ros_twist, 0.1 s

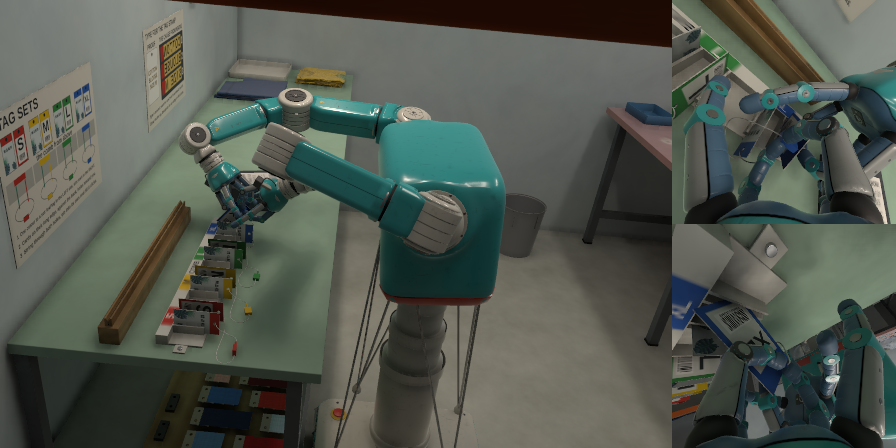R 464 -99 79, -66 23 -72, -75 -7 66, 0, tips 0 -6 111, 76 0 121, 0 6 110, -76 0 122. L 471 -73 82, 82 -2 -58, 57 -3 82, 2, tips 0 8 111, 76 0 121, 0 -8 111, -75 0 122. Base. Camera 227 1302 788, 0 -89 -46, -100 -5 8

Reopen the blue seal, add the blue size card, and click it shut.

right_twist: {linear: {x: 0.000, y: -0.005, z: -0.005}, angular: {x: 0.00, y: 0.00, z: 0.00}}
right_gripper: {position: 0.000}
right_thumb: {thumb_x: 0.000, thumb_y: -0.026, thumb_z: 0.011}
right_index: {index_x: 0.000, index_y: 0.000, index_z: 0.000}
right_middle: {middle_x: 0.000, middle_y: 0.035, middle_z: 0.015}
right_ring: {ring_x: 0.000, ring_y: 0.000, ring_z: 0.000}
left_twist: {linear: {x: -0.001, y: 0.011, z: 0.000}, angular: {x: 0.00, y: 0.00, z: 0.00}}
left_gripper: {position: 0.000}
left_thumb: {thumb_x: 0.000, thumb_y: 0.000, thumb_z: 0.000}
left_index: {index_x: 0.000, index_y: 0.000, index_z: 0.000}
left_middle: {middle_x: 0.000, middle_y: 0.000, middle_z: 0.000}
left_ring: {ring_x: 0.000, ring_y: 0.000, ring_z: 0.000}
cmd_vel: {linear: {x: 0.000, y: 0.000}, angular: {z: 0.00}}
